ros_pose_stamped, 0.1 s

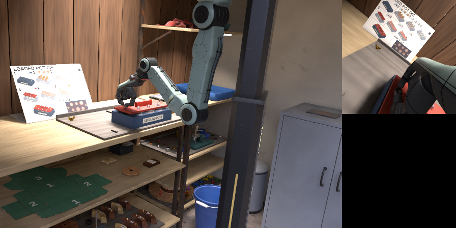R 508 -158 111, 2 -1 -100, 94 -35 2, 8, tips 22 37 129, 24 73 130, 8 54 76, -13 51 68. Base. Camera -223 1355 528, 29 -92 -25, -94 -32 8
pose: {position: {x: 0.5080, y: -0.1585, z: 0.1113}, orientation: {x: 0.821, y: 0.572, z: 0.005, w: 0.007}}
gripper: {position: 0.0076}
thumb: {thumb_x: 0.0225, thumb_y: 0.0366, thumb_z: 0.1287}
index: {index_x: 0.0240, index_y: 0.0725, index_z: 0.1302}
middle: {middle_x: 0.0083, middle_y: 0.0540, middle_z: 0.0760}
ring: {ring_x: -0.0134, ring_y: 0.0508, ring_z: 0.0676}
base: {forward: 0.0000, left: 0.0000, turn_left: 0.000}

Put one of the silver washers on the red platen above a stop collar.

pose: {position: {x: 0.5082, y: -0.1587, z: 0.0988}, orientation: {x: 0.821, y: 0.572, z: 0.005, w: 0.008}}
gripper: {position: 0.0000}
thumb: {thumb_x: 0.0233, thumb_y: 0.0444, thumb_z: 0.1252}
index: {index_x: 0.0250, index_y: 0.0650, index_z: 0.1267}
middle: {middle_x: 0.0083, middle_y: 0.0535, middle_z: 0.0764}
ring: {ring_x: -0.0134, ring_y: 0.0505, ring_z: 0.0680}
base: {forward: -0.0001, left: 0.0000, turn_left: -0.001}
